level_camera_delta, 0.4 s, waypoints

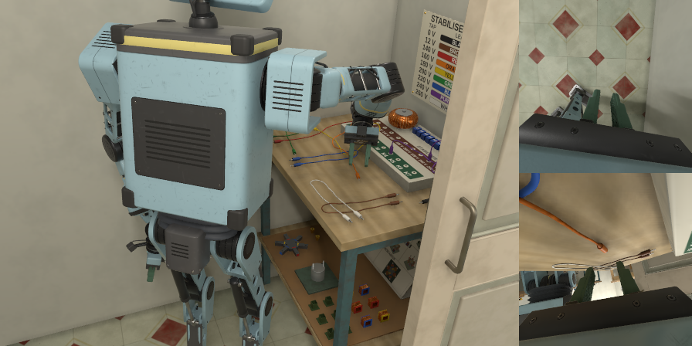R 315 808 1401, -17 62 -77, 98 0 -22, 40. L -409 1208 1303, -25 97 -7, -14 4 99, 20. Base. Camera 1682, -1 52 86, 100 2 0

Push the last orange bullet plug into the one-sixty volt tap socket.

R500522498500500500483 L500500500 B500500500
